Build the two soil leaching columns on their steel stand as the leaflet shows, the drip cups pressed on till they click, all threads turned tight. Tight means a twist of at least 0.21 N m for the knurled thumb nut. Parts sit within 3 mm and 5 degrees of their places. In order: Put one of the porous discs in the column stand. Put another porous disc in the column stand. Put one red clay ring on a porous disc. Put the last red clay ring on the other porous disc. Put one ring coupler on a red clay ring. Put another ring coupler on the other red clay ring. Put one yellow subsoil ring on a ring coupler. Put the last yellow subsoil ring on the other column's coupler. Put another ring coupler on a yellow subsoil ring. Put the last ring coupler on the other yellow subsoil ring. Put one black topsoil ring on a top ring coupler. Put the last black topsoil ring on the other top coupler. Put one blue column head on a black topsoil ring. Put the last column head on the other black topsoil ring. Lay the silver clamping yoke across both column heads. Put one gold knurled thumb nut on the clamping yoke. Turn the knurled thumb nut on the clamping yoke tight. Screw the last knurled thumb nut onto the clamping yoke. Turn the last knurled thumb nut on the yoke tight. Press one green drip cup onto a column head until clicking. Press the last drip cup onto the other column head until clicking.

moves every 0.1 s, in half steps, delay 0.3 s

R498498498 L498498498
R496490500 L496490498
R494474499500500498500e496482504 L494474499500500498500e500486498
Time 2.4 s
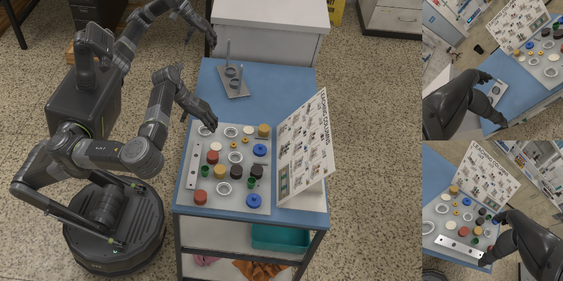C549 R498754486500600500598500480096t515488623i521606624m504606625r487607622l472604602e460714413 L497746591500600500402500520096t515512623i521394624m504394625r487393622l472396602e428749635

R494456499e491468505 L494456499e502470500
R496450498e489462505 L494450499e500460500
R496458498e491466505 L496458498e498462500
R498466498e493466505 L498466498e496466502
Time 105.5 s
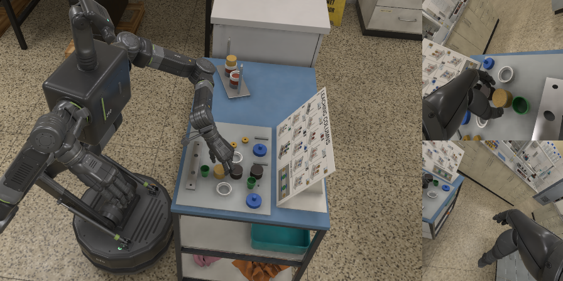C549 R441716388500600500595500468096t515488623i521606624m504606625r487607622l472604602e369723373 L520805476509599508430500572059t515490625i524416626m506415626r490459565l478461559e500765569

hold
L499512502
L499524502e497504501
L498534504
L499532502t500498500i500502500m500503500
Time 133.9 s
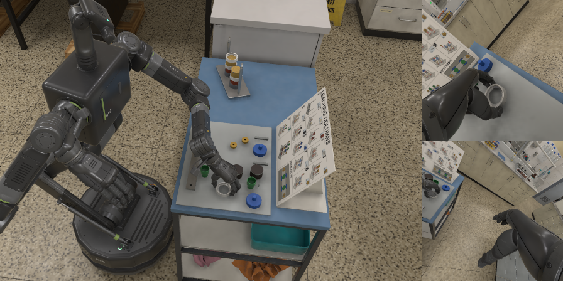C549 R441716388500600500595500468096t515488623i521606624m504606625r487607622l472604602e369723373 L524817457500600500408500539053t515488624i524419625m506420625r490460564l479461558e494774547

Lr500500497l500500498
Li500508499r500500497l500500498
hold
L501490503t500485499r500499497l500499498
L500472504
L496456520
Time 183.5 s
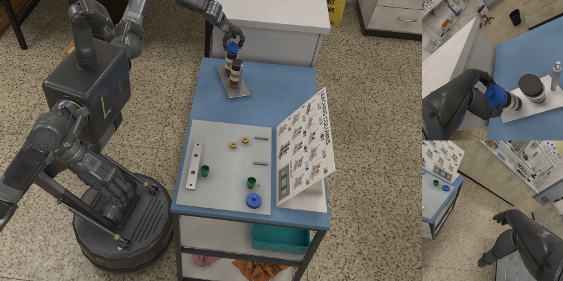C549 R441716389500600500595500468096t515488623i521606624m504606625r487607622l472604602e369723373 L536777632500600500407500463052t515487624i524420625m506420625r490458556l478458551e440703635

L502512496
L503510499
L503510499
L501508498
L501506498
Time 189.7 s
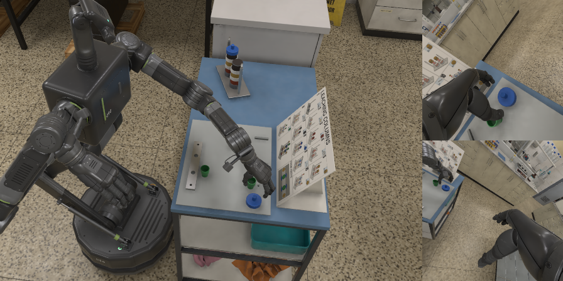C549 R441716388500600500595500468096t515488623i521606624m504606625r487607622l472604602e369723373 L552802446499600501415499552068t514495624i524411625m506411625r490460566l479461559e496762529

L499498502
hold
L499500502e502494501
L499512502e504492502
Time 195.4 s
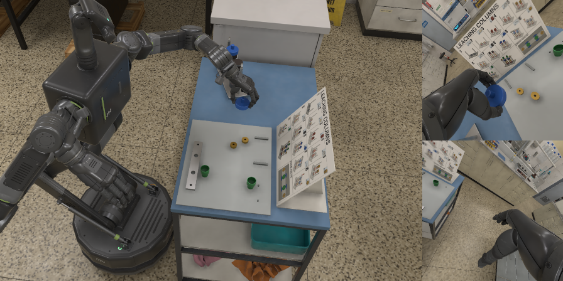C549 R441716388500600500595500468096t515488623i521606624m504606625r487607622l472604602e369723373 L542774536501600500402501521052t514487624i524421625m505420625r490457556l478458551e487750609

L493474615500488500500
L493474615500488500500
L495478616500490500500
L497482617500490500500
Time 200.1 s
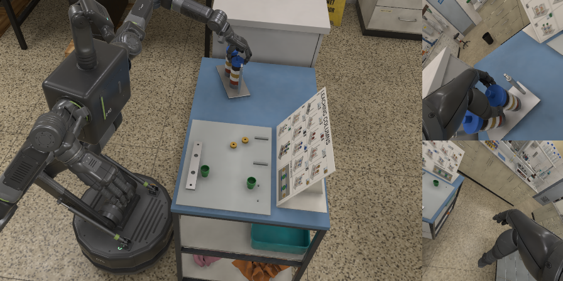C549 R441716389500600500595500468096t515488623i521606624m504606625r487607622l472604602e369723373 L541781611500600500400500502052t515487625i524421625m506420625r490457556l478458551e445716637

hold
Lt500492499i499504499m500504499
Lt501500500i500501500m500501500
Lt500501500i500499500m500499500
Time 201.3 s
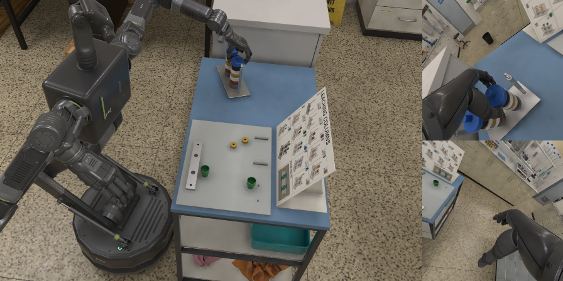C549 R441716389500600500595500468096t515488623i521606624m504606625r487607622l472604602e369723373 L541781611500600500400500502060t515491625i524416625m506416625r490457556l478458551e444716637

L501462498r500500504
L501460498r500500502l500500502
L501464498500500500500r500500502
L501474498r500500502
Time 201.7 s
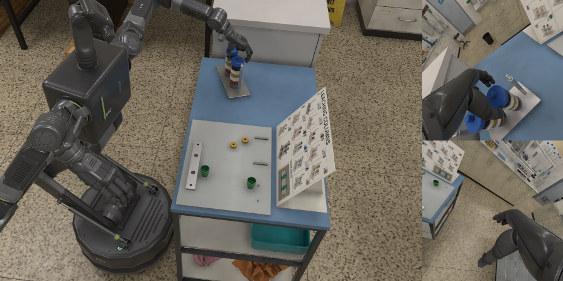C549 R441716389500600500595500468096t515488623i521606624m504606625r487607622l472604602e369723373 L541778611500600500400500502066t515494625i523413625m506413625r490459562l478460556e444716637

Ll501500502
L503496499r500501501
hold
hold
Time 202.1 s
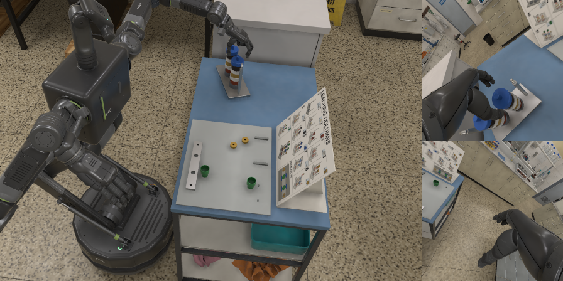C549 R441716389500600500595500468096t515488623i521606624m504606625r487607622l472604602e369723373 L541771611501600500400501502066t515494625i523413625m506413625r490459565l478460558e443715637

hold
Lt500502500i499497500m500505499
Lt500508501i497491501m499522490
Lt500514500i494486500m499536472
Lt500515498i493487498m500535460
Lt500510498i495492498m501520462
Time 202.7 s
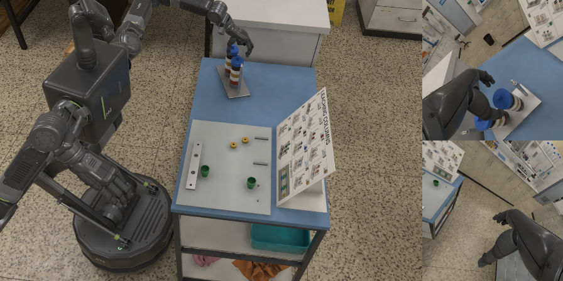C549 R441716389500600500595500468096t515488623i521606624m504606625r487607622l472604602e369723373 L541771611501600500400501502066t515494625i523412625m506414625r490460566l479461560e443715637

Lm501507481
Lm501502493
Lm500500496
L500500496t500498501i499507502
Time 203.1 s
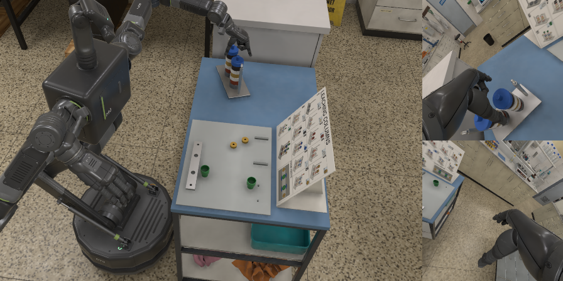C549 R441716389500600500595500468096t515488623i521606624m504606625r487607622l472604602e369723373 L541771611501600500400501502069t515510624i516397625m505455584r490460566l479461560e443715637

L496498483t500492501i500513501
L490496467t500489501i500515499
L485498445t500487501i500511495
L478504427i500510487
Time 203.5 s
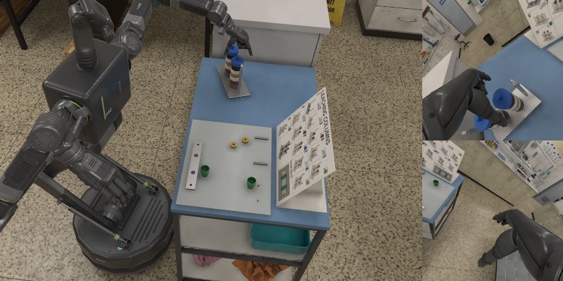C549 R441716389500600500595500468096t515488623i521606624m504606625r487607622l472604602e369723373 L541771611501600500400501502070t515512623i515396624m506456575r490460566l479461560e443715637

L473510407500502500500i501511484
L469512397t500499497i500503492
L468516390500502500500t500495493i500503495
L468516388500504500500t500490485
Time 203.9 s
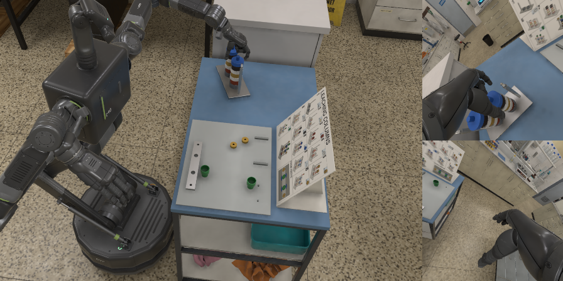C549 R441716389500600500595500468096t515488623i521606624m504606625r487607622l472604602e369723373 L538771601501600500400501502046t515497626i515415619m506456574r490460566l479461560e443715637

L469518390t501489484
L468518390t501494497i501503499m500500499
L468520390499502502500t499504503i500500499m500501500
L468520390499504502500t500499497m500501500
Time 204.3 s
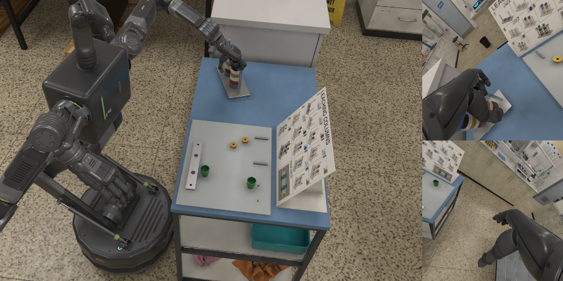C549 R441716389500600500595500468096t515488623i521606624m504606625r487607622l472604602e369723373 L531774580501600500400501503036t515490618i516422608m506456574r490460566l479461560e450720636

L468522390t499498497i500502500e586582444
L465524391502504501500t500500496i500499500
L464528393502504501500t499501500i500501500m500499500
L462530394500504500500t501499497i500498500
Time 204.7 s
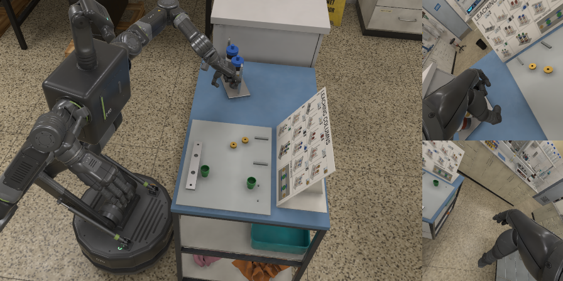C549 R441716389500600500595500468096t515488623i521606624m504606625r487607622l472604602e369723373 L524778558501600499400501505032t515487613i516423607m506457574r490460566l479461560e464735630

L462532394500504500500
L459534395
L457538398499504502500e549560393
L455540399e540554393
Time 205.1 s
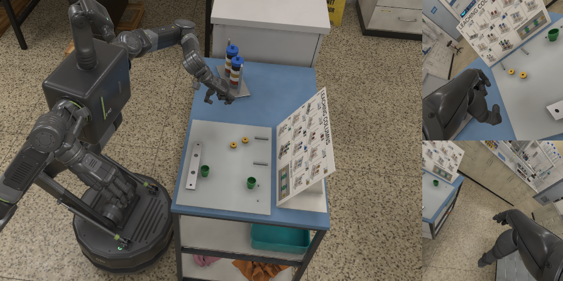C549 R441716388500600500595500468096t515488623i521606624m504606625r487607622l472604602e369723373 L517783536501600500400501507030t515485609i516424607m506456574r490460566l479461560e481751615

L457542405500502500500
L455544404500502500500
L453546407
L455548415500502500500
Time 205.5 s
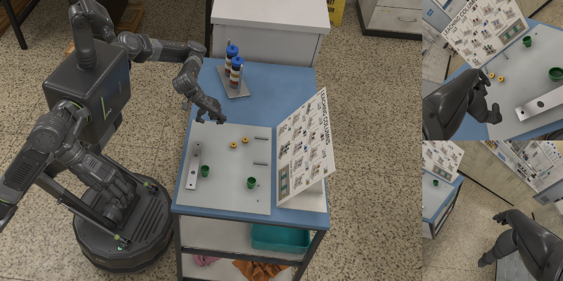C549 R441716388500600500595500468096t515488623i521606624m504606625r487607622l472604602e369723373 L509791515500600500400500510029t516483607i516422607m506456574r490460566l479461560e491764594

L461548428e494532425
L471546448
L481540468
L490534483
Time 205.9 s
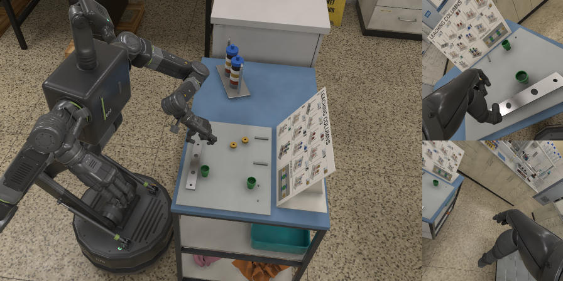C549 R441716388500600500595500468096t515488623i521606624m504606625r487607622l472604602e369723373 L499800496500600500401500511029t516483607i516422607m506456574r490460566l479461560e493775572

L496518494
L498506499
hold
hold
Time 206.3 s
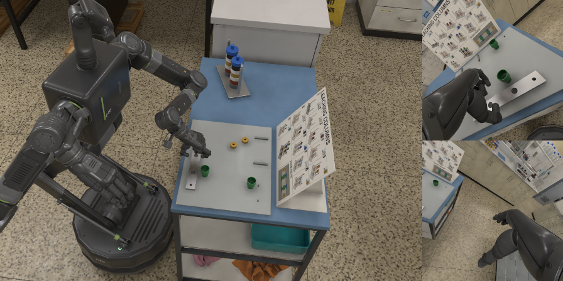C549 R441716388500600500595500468096t515488623i521606624m504606625r487607622l472604602e369723373 L495808488500600500401500511029t516483607i516422607m506456574r490460566l479461560e491779565

hold
hold
L502498505
hold
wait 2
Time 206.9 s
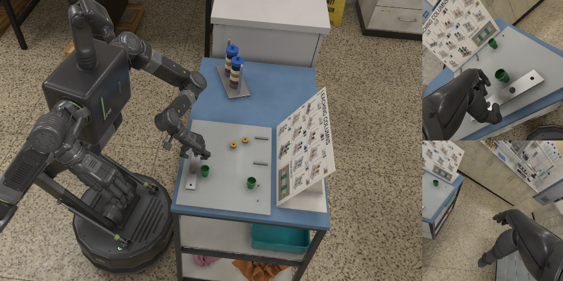C549 R441716388500600500595500468096t515488623i521606624m504606625r487607622l472604602e369723373 L495809487500600500401500511029t516483607i516422607m506456574r490460566l479461560e491779564

L501516503
L501532503
L501548503
L499550502t500498499i500503500
L499544502t500498500i500502500e492508508
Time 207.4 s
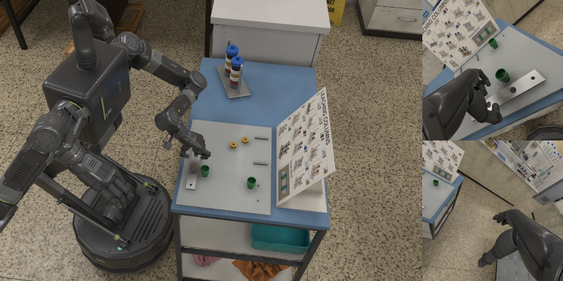C549 R441716388500600500595500468096t515488623i521606624m504606625r487607622l472604602e369723373 L495810488500600500401500511029t516483607i516422607m506456574r490460566l479461560e490779565

L499530502t500495499i500505499m500500498r500499498l500500498
L502514501t500499500i500501500m500501500r500499500l500501500
Lt500496499i500504499m500500499r500500499l500500499
Lt502501500i500499501m500500501r500500501l500500501
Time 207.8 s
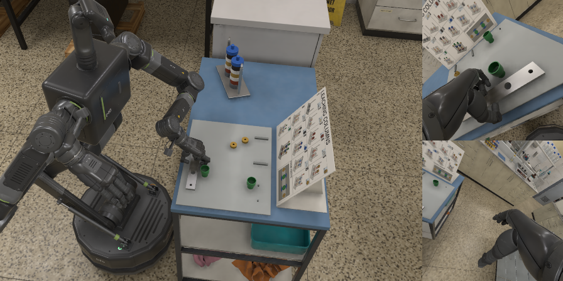C549 R441716388500600500595500468096t515488623i521606624m504606625r487607622l472604602e369723373 L495820488500600500401500511027t516482606i516424607m506456574r490460566l479461560e488782567

Lt500499500i500502501
Lt500498501i500504501r500500501
hold
Li500505500
Lt500498499i500501499
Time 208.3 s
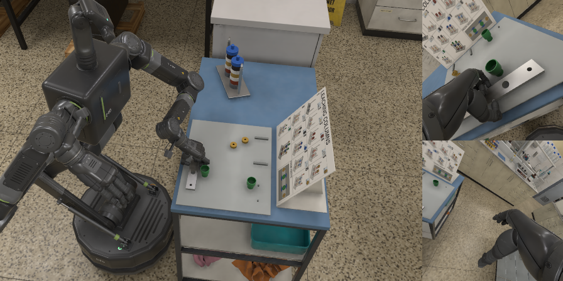C549 R441716388500600500595500468096t515488623i521606624m504606625r487607622l472604602e369723373 L495822488500600500401500511022t517479606i517428607m506456574r490459566l479461559e488782568

Lt501494498i501505498m500500498r500500498l500500498
Lt501491497i502508497m500500497r500500497l501500497
Lm500500497
Lt500490497i501509497m500500497r500500497l501499497
Lm500500497r500500497
Lm500500497l500500498
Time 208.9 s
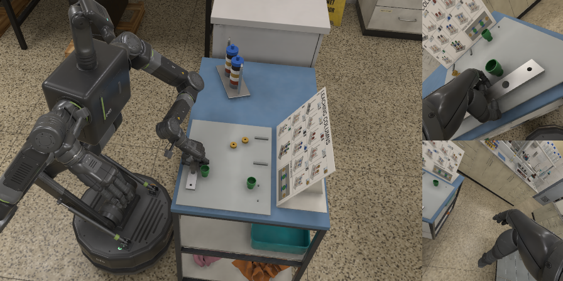C549 R441716388500600500595500468096t515488623i521606624m504606625r487607622l472604602e369723373 L495822488500600500401500511019t517477606i517430607m506456572r490460564l479461558e488782568

Lm500500497r500500497l500500498
hold
Lm500500497r500499497l500499498
L501490503
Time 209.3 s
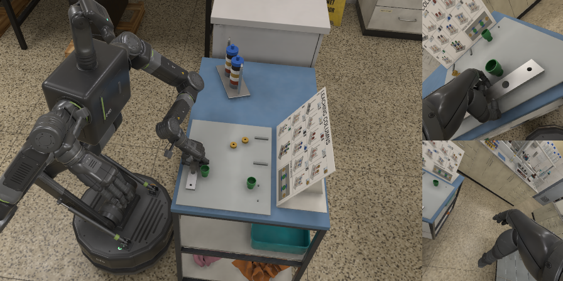C549 R441716388500600500595500468096t515488623i521606624m504606625r487607622l472604602e369723373 L495822488500600500401500511019t517477606i517430607m506456569r490460561l479460555e488782568

L500474504m500500497l500499498
L500452515t501491497m500499498r499499498
L498438534
L504432561500498500500
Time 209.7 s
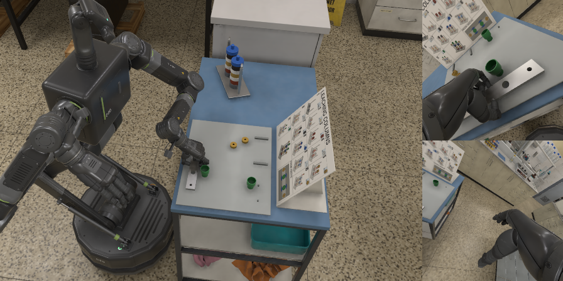C549 R441716388500600500595500468096t515488623i521606624m504606625r487607622l472604602e369723373 L495821488500600500401500511019t517477606i517430607m506456565r490459558l479459552e488782568

L515432581500496500500e512464567
L531436594500494500500e509454585
L547444597500492500500e502448595
L556450597500490500500e492444599
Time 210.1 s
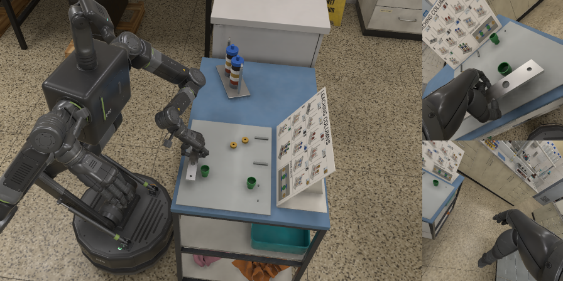C549 R441716388500600500595500468096t515488623i521606624m504606625r487607622l472604602e369723373 L495811494500600500401500511019t517477607i517430607m506455563r490458556l478459551e489779572

L563452595500490500500e484440600
L565454596502490501500e476436599
L564458598502490501500e467436595
L561460599500488500500e459434589
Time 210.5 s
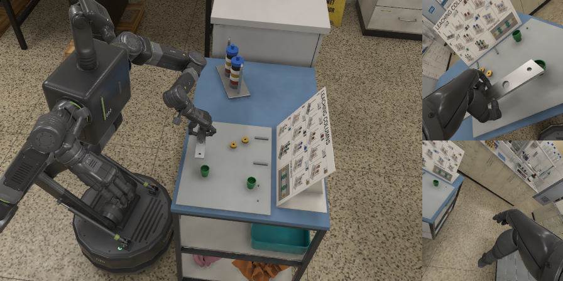C549 R441716388500600500595500468096t515488623i521606624m504606625r487607622l472604602e369723373 L503799513500600500400500505019t517477607i517430607m506455563r490458556l478459551e490769591

L556462601500488500500e451434586
L551460603500488500500e448428580
L546462605500488500500
L540462607499488497500
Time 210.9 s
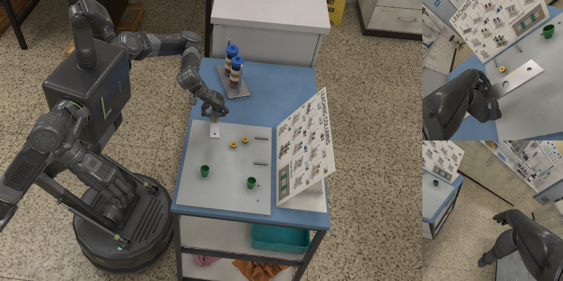C549 R441716388500600500595500468096t515488623i521606624m504606625r487607622l472604602e369723373 L515791532500600500400500498019t517477607i517430607m506455563r490458556l478459551e483756610

L534462611501488498500
L529464613500488500500
L526466614500490500500
L524468615500490500500
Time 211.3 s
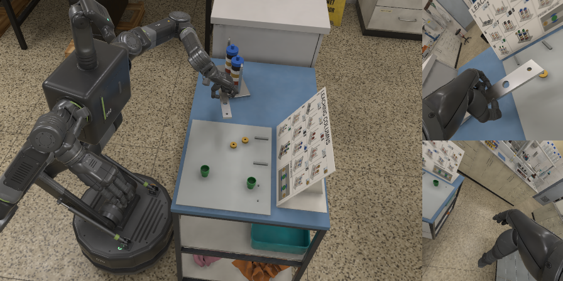C549 R441716388500600500595500468096t515488623i521606624m504606625r487607622l472604602e369723373 L525784553500600500401500490019t517477607i517430607m506455563r490458556l478459551e471742625

L521468616500490500500
L520472614500490500500
L521476616500492500500
L523480617501492498500
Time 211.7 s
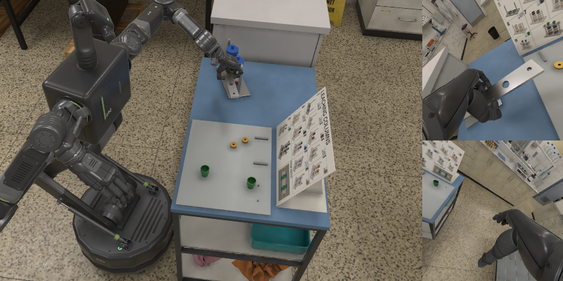C549 R441716389500600500595500468096t515488623i521606624m504606625r487607622l472604602e369723373 L530777577500600500402500482019t517477607i517430607m506455563r490458556l478459551e456726634

L524482615e459470504
L521488605500496500500
L521494592
L516502568
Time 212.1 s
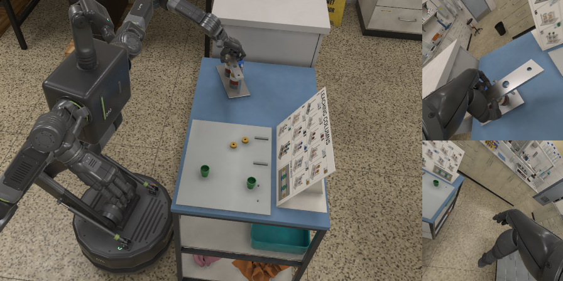C549 R441716389500600500595500468096t515488623i521606624m504606625r487607622l472604602e369723373 L534773600500600500403500477019t517477607i517430607m506455563r490458556l478459551e444715637

L510510546
L507510525
L503506508
hold
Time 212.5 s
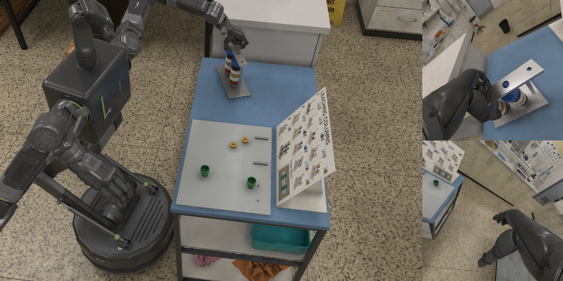C549 R441716389500600500595500468096t515488623i521606624m504606625r487607622l472604602e369723373 L538772619500600499403500475019t517477607i517430607m506455563r490458556l478459551e440712637

hold
hold
hold
L502498496
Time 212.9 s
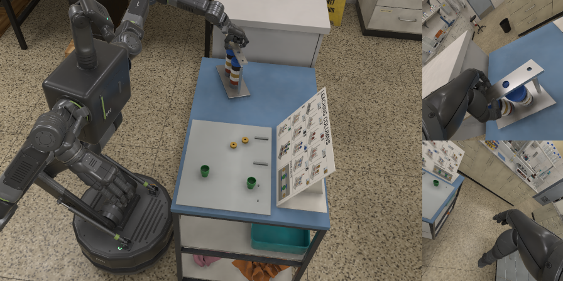C549 R441716389500600500595500468096t515488623i521606624m504606625r487607622l472604602e369723373 L538774622500600500403500475019t517477607i517430607m506455563r490458556l478459551e440712637

L502498495
hold
hold
hold
L501498498500502500500
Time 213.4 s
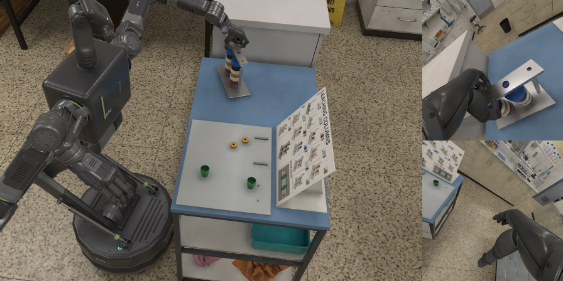C549 R441716389500600500595500468096t515488623i521606624m504606625r487607622l472604602e369723373 L538774622501600500403500475019t517477607i517430607m506455563r490458556l478459551e440712637

L501502498500504500500
L500506500
L500508500
L501510498
L501510498
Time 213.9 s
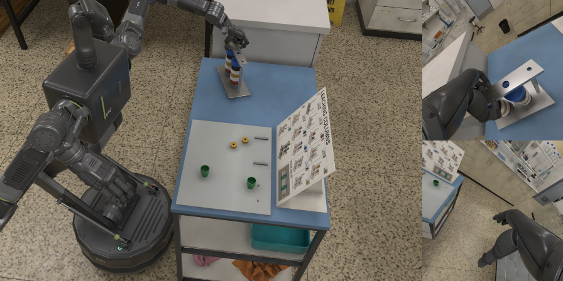C549 R441716389500600500595500468096t515488623i521606624m504606625r487607622l472604602e369723373 L539774622501600500403500477019t517477607i517430607m506455563r490458556l478459551e440712637

L501510498
L503508499
L501508498
L501508498
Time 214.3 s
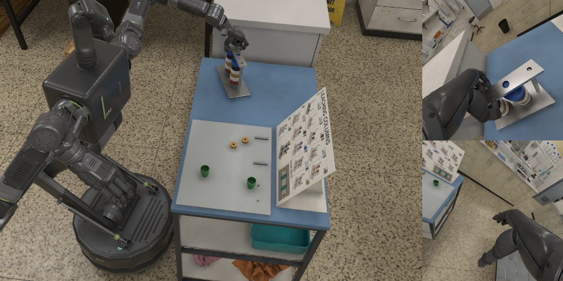C549 R441716389500600500595500468096t515488623i521606624m504606625r487607622l472604602e369723373 L538777622501600500403500477019t517477607i517430607m506455563r490458556l478459551e440713637

L501508498
L501508498
L501508498
L502508496
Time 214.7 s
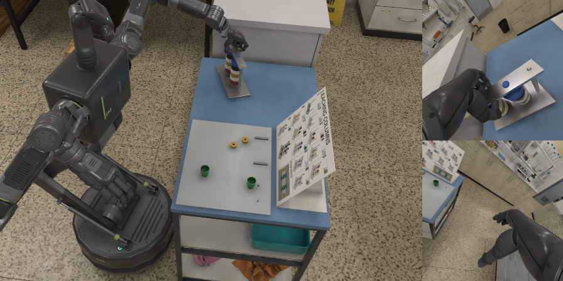C549 R441716389500600500595500468096t515488623i521606624m504606625r487607622l472604602e369723373 L538779622501600500403500477019t517477607i517430607m506455563r490458556l478459551e440713637

hold
L501502498
hold
hold
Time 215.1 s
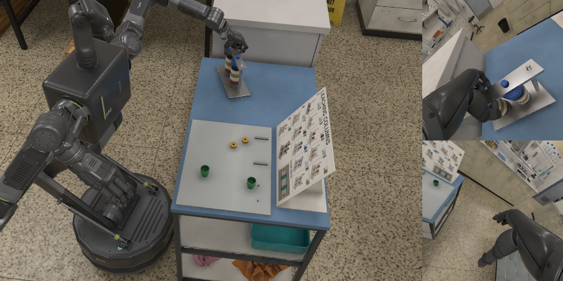C549 R441716389500600500595500468096t515488623i521606624m504606625r487607622l472604602e369723373 L538781622501600500403501477019t517477607i517430607m506455563r490458556l478459551e441713637

L503498499
hold
hold
hold
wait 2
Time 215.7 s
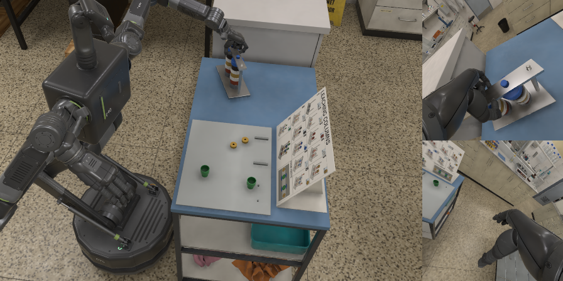C549 R441716389500600500595500468096t515488623i521606624m504606625r487607622l472604602e369723373 L539781622501600500403500477019t517477607i517430607m506455563r490458556l478459551e441713637

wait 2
Lt499492497r500499500
Lt500496499i501504499
Lt500501500i500499500r500501500
Lr500501500
Lt500502500i500498500
L501500498t500503500i500498500
Lt499503500i499497500
Lm500500502r500500501l500501501
Lm500501505r500501502l501502503
L501492498t500502500i500497500m500500506r500501506l501502505
L501484498t500502500m500500506r500501504
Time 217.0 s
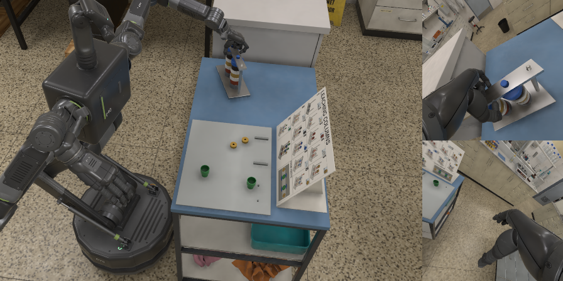C549 R441716389500600500595500468096t515488623i521606624m504606625r487607622l472604602e369723373 L539781622501600500403501477025t517481607i516426608m506455563r490459556l478459551e441713637

L501472498m500500506r500500503
L503464499r500500502l500500502
L503460499r500500502
L500464500r500500502l500500502
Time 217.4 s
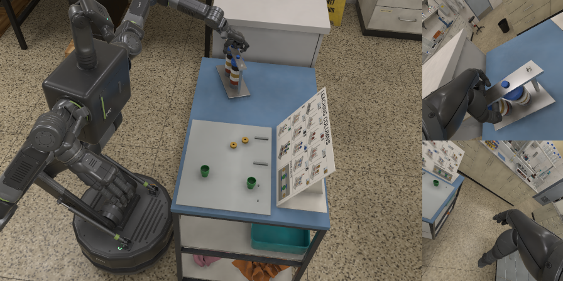C549 R441716389500600500595500468096t515488623i521606624m504606625r487607622l472604602e369723373 L538779622501600500403501477028t516483607i516423608m506456570r490460561l479461556e441713637

L500476500m500500501r500500502
Lr500500502l500500502
Lr500500502
hold
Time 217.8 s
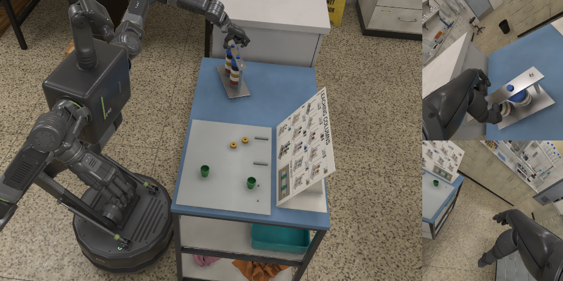C549 R441716389500600500595500468096t515488623i521606624m504606625r487607622l472604602e369723373 L538772622501600500403501477028t516483607i516423608m506456574r490460564l478461558e439712637

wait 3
Lt500501502i500498503m500501502
Lt501506510i500491512m499498516
Lt502516515i502480516m499484536
Lt499524514i506476512m500452546
Lt498521506i507483504m501442532
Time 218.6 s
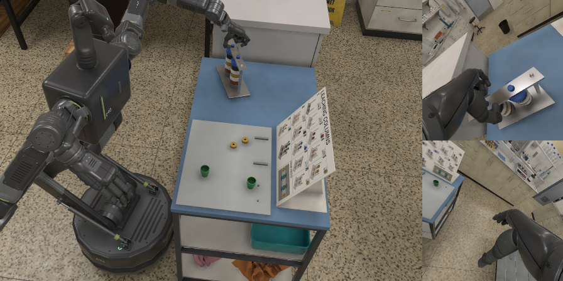C549 R441716389500600500595500468096t515488623i521606624m504606625r487607622l472604602e369723373 L538771622501600500403500477029t516483607i516422608m506456575r490460566l478461560e439712637

Lt500512501i503494500m501460513
Lt499505499i502499500m501479501
hold
hold
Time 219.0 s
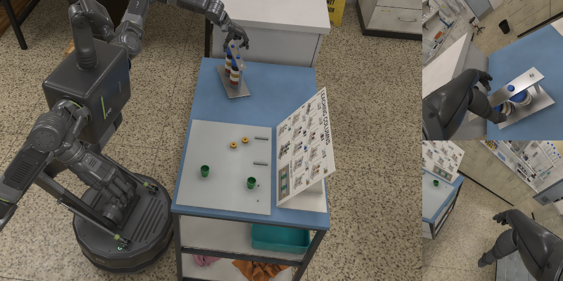C549 R441716389500600500595500468096t515488623i521606624m504606625r487607622l472604602e369723373 L538771622501600500403500477087t516507624i521395625m505415625r490460566l478461560e439712637

L505490485t499498501i501501501m500502500
L509482469t500492501i501507501m500508500
L513480447500504500500t500488501i500512501m500511500
L514484428500506500500t500487501i500510500m500511500
